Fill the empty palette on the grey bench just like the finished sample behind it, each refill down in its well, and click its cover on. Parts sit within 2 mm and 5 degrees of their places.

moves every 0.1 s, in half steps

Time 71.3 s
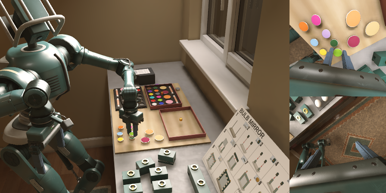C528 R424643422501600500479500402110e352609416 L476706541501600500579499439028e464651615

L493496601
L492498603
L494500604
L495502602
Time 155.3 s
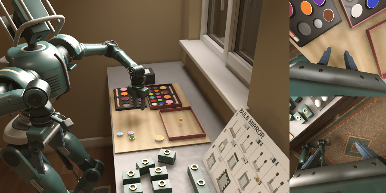C528 R424643422501600500479500402110e352609416 L482706596500600500583500444042e443642659

L486500395500492500500e553532434
L487500393498494499500
L487500393498494499500
L486500395500492500500
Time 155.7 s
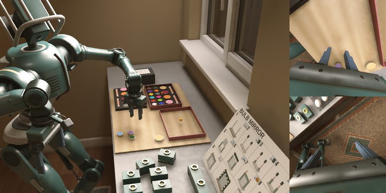C528 R424643422500600500479500402110e352609416 L479706572500600500586500449042e454649643

L487500396500492500500
L489500401500494500500
L488500413500494500500
L490500431498494499500
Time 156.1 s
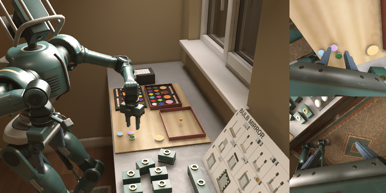C528 R424643422500600500479500402110e352609416 L476706553500600501588501453042e461653624

L494502448498496499500
L495508471
L498514492
L500514500
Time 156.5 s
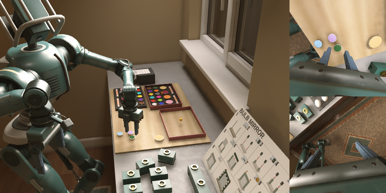C528 R424643422500600500479500402110e352609416 L475708543500600500589500455042e462654618

L502508501
L500504500
hold
hold
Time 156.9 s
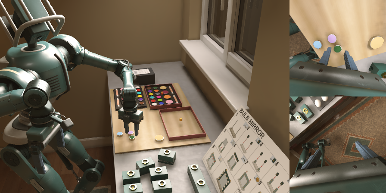C528 R424643422501600500479500402110e352609416 L475709543500600500589500455042e462655618

hold
hold
L500510500
L499522502
L499526502
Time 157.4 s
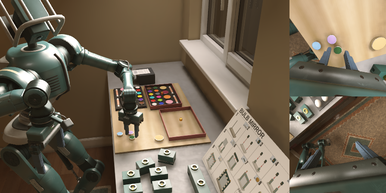C528 R424643422501600500479500402110e352609416 L475712544500600500589500455042e462656618

L500524500
L500516500
L500508500500500500484
L500504500
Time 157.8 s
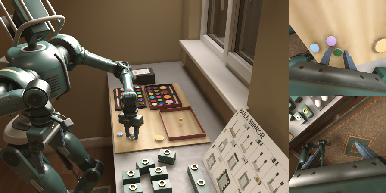C528 R424643422501600500479500402110e352609416 L475715544500600500589500455033e461657618

L500504500
L500502500
hold
L500502500500500500497
hold
L500500500
L500490500
L500480500
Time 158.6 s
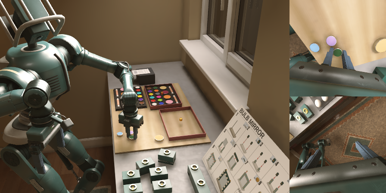C528 R424643422500600500479500402110e352609416 L475714544500600500589500455028e461657618

L500472500
L499472504
L501472524500502500500
L500472550500504500500
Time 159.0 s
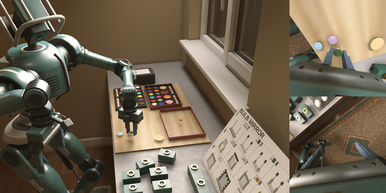C528 R424643422501600500479500402110e352609416 L475708546500600500589500455028e462654620

L501478578500506500500
L501488597502506501500
L501496604502506501500
L500500605500506500500
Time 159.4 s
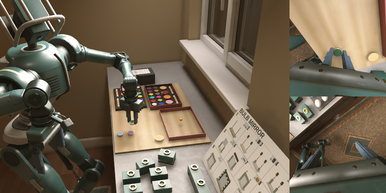C528 R424643422501600500479500402110e352609416 L475705565500600500587500451028e456650638

L500500605500508500500
L499500603499508502500
L501500604501506503500
L501500604502506501500
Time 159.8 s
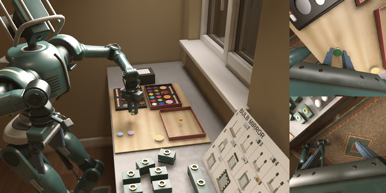C528 R424643422501600500479501402110e352609416 L475705589500600500584500446028e444643657

L501500604500508500500
L501502604500508500500
L500500594502506501500
L500500584502506501500
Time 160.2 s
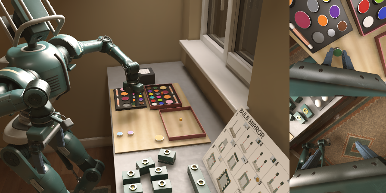C528 R424643422501600500479500402110e352609416 L475705611500600500581500442028e430635669

L500500569500506500500
L500502550500504500500
L501508527
L501514510
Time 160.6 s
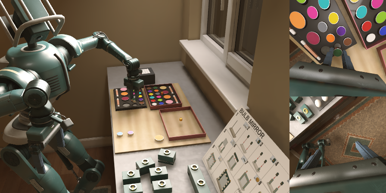C528 R424643422501600500479500402110e352609416 L476706622500600500579500439028e424631673

L502512501
L501508498
hold
hold
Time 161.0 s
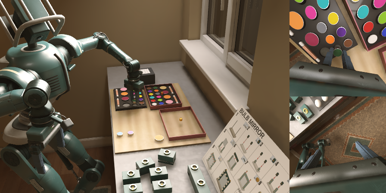C528 R424643422501600500479500402110e352609416 L476708623500600500579500439028e424632673

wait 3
L499508502
L499516502
L499518502
L500514500
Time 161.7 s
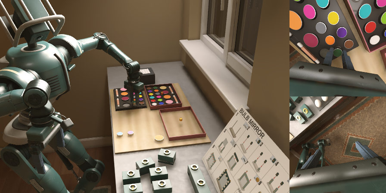C528 R424643422500600500479500402110e352609416 L476710623500600500579500439028e424633673

L500510500
L500510500
L500508500
L500506500
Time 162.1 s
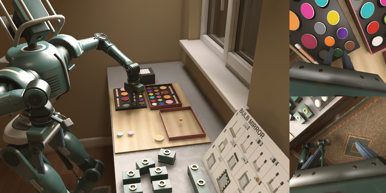C528 R424643422501600500479500402110e352609416 L476713623500600500579500439028e425633673

hold
hold
hold
L500500500500500500509
L500498500
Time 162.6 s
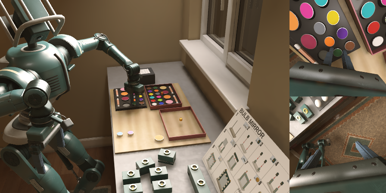C528 R424643422501600500479500402110e352609416 L476713623500600500579500439030e425633673

hold
L500494500
L500484500
L502474497500500500520
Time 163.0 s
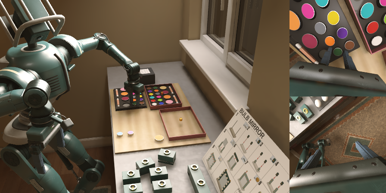C528 R424643422501600500479500402110e352609416 L476712623500600500579500439037e424633673

L511472476
L519478453
L529486428
L536492413e569530454
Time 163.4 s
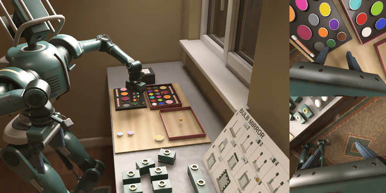C528 R424643422501600500479500402110e352609416 L479706613500600500579500439057e431636669

L537498407
L539500408
L538500406
L538500406
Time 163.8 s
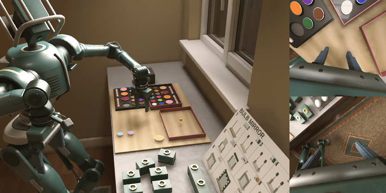C528 R424643422501600500479500402110e352609416 L488706593499600500579501439057e447643655

L538500406
L537500407
L536500409
L537500407
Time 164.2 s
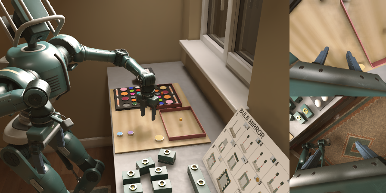C528 R424643422500600500479500402110e352609416 L496706572499600500579501439057e458647637

L537500407
L537500407
L533500414
L531500424
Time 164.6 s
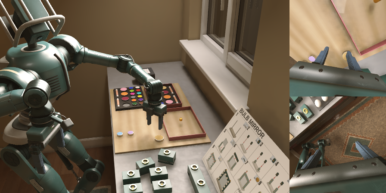C528 R424643422500600500479500402110e352609416 L504706552499600500579501439057e465648616

L525500440499500497500
L518502454
L510508473
L504514491
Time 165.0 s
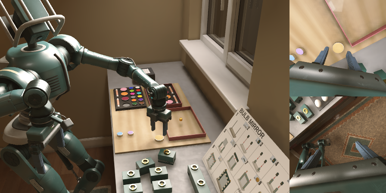C528 R424643422500600500479500402110e352609416 L508707541500600500579500439057e467647604

L500512500
L499508502
hold
hold
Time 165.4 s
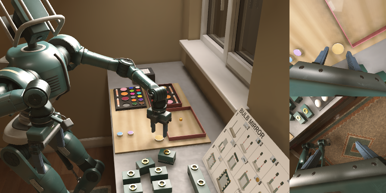C528 R424643422501600500479500402110e352609416 L508709541500600500579500439057e467648604

hold
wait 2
L501512498
L501522498
L500524500
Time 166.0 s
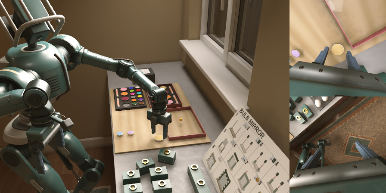C528 R424643422501600500479500402110e352609416 L508710541500600500579500439057e466649604

L500522500
L500516500
L500510500500500500484
hold
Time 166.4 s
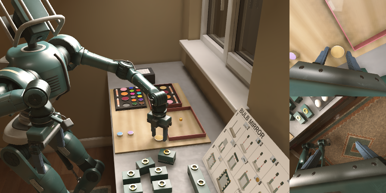C528 R424643422501600500479500402110e352609416 L508715541500600500579500439050e466651603

L500502500
L500502500
hold
L500502500500500500497
hold
L500500500
L500486500
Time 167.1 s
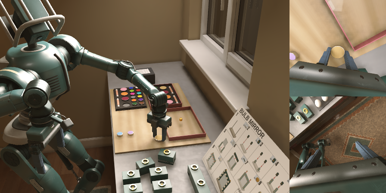C528 R424643422501600500479500402110e352609416 L508715541500600500579500439042e466651603

L500472500
L500464500
L497466505
L486472524
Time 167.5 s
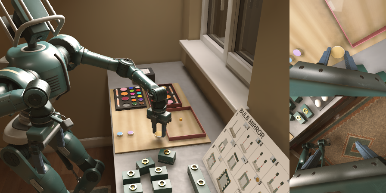C528 R424643422501600500479500402110e352609416 L508708542500600500579500439042e467648605

L474480550
L460490574
L451494588
L448498593
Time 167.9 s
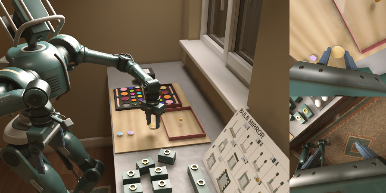C528 R424643422500600500479500402110e352609416 L500705556501600500579499439042e464648623

L447500594
L447500594
L448500593
L450502594
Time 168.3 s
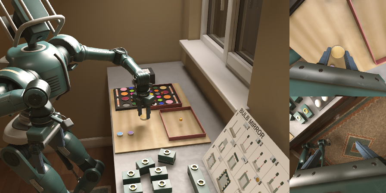C528 R424643422501600500479501402110e352609416 L488705577501600500579499439042e454646644

L447502594
L448500593
L448500593
L448500593
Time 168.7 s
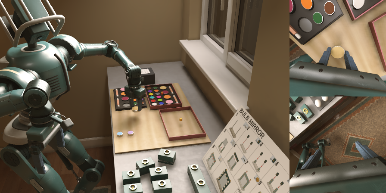C528 R424643422501600500479501402110e352609416 L477705598501600500579499439042e439640663

L449500591
L454500584
L459500576
L466500562
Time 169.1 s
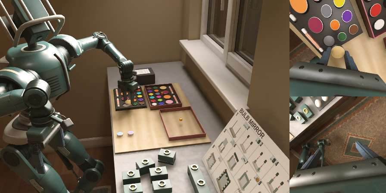C528 R424643422501600500479500402110e352609416 L467705617501600500579499439042e422630674

L473502544
L486508524501500503500
L494514508
L500512500
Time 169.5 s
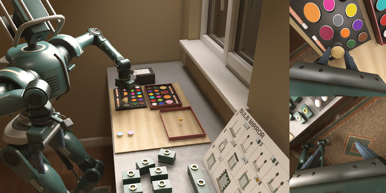C528 R424643422501600500479500402110e352609416 L463707623500600500579500439042e416627676

L502508501
hold
L500502500
hold
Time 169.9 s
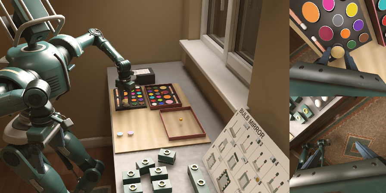C528 R424643422501600500479500402110e352609416 L463708623500600500579501439042e417627676

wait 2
L500506500
L500514500
L500516500
L500514500
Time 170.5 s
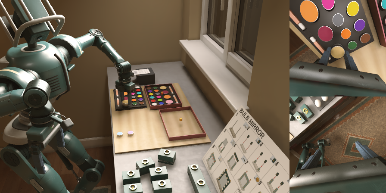C528 R424643422500600500479500402110e352609416 L463710623499600500579501439042e417628676

L500512500
L500510500
L500508500
L500506500
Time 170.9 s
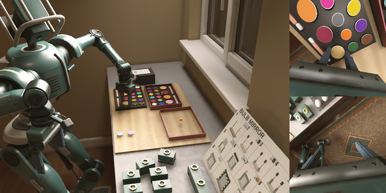C528 R424643422501600500479500402110e352609416 L463712623500600500579500439043e418629676

hold
hold
L498494499
L498484499
L500482500
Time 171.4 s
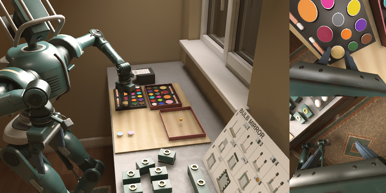C528 R424643422501600500479500402110e352609416 L463711623500600500579501439042e417628676

L500490500
hold
hold
L500498500
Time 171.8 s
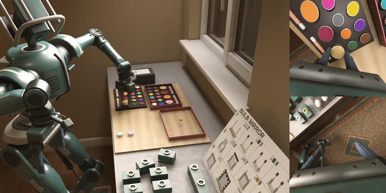C528 R424643422501600500479500402110e352609416 L463710623499600500579501439042e417628676

hold
hold
hold
L500498500511500491500
L500496500518500483500
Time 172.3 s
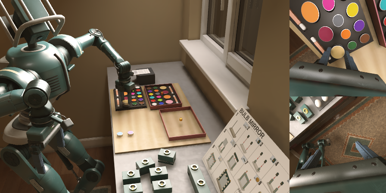C528 R424643422500600500479500402110e352609416 L463709623502600503579500439042e417628676

L500496500513500487500
hold
hold
hold
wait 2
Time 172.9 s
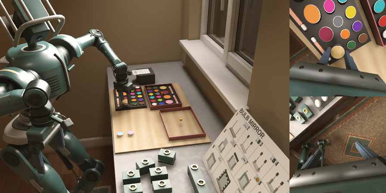C528 R424643422501600500479500402110e352609416 L463709623508599509579499439042e418628676

hold
L500504500
L500508500
L500512500
L499512502
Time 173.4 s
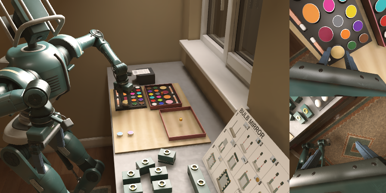C528 R424643422501600500479500402110e352609416 L463710623508599509579499439042e418629676

L500512500
L500510500
L500508500
L500506500
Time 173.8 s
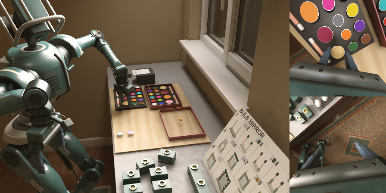C528 R424643422501600500479500402110e352609416 L463713624508599509579499439042e419630675

hold
hold
L500500500500500500510
L500498500
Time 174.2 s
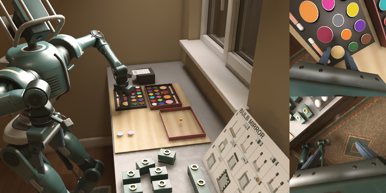C528 R424643422501600500479500402110e352609416 L463713624508599509579500439048e419630675

hold
L500494500
L500482500
L503470499500498500479
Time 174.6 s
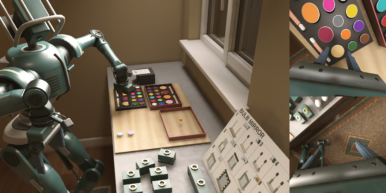C528 R424643422501600500479500402110e352609416 L463711624508599509579499439052e418629676

L510464492499490502500
L522464486498480503500
L538470475496470502500
L552476465493466503500
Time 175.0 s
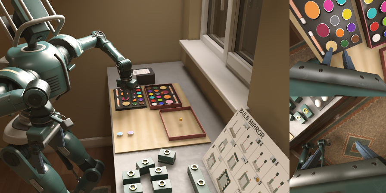C528 R424643422501600500479500402110e352609416 L469703619505600508589500454031e422630674

L560486460493464503500
L562494457493464503500
L562498457493464503500e558520464
L564498458493464500500e554516462
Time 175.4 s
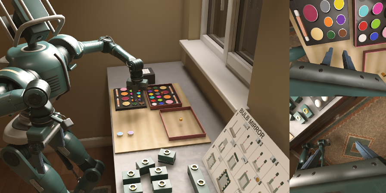C528 R424643422501600500479500402110e352609416 L483701610500600503598500480031e434636667

L564500458493464500500e547524462
L562502457493464500500e548522457
L562502457494464498500e545516458
L564500458494464498500e540518457
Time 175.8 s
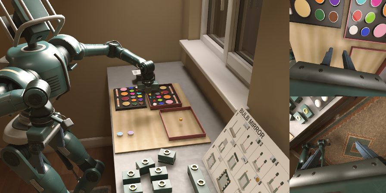C528 R424643422501600500479500402110e352609416 L497702600500600498600500508031e445641658

L564500458492464497500
L564500458492466497500
L565498459493464496500
L565500459495464497500
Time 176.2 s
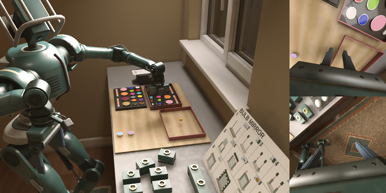C528 R424643422501600500479500402110e352609416 L509701592502600493595500532031e453644647

L566500458493464496500
L565500457493464496500
L566498458493464496500
L565498459494464494500
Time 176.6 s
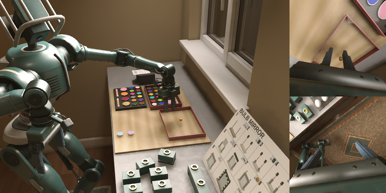C528 R424643422501600500479500402110e352609416 L526701582507599489580501559031e460646634

L559500462494464494500
L554500466494466494500
L544500474496472495500
L534502482499476494500
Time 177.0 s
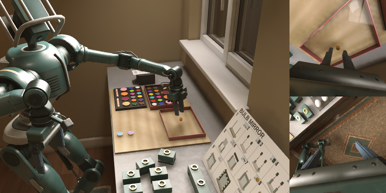C528 R424643422501600500479500402110e352609416 L536701575513598488566501575031e465645622

L519508489
L505514496499496497500
L500514500
hold
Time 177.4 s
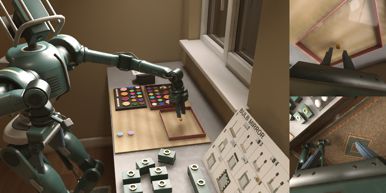C528 R424643422501600500479500402110e352609416 L538704574516598489561500579031e465646620

L500502500
hold
hold
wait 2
L499512502
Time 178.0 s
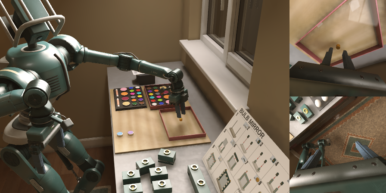C528 R424643422501600500479500402110e352609416 L538704574516598489561500579031e465646620

L499522502499502502500
L499526502
L500524500
L498518499
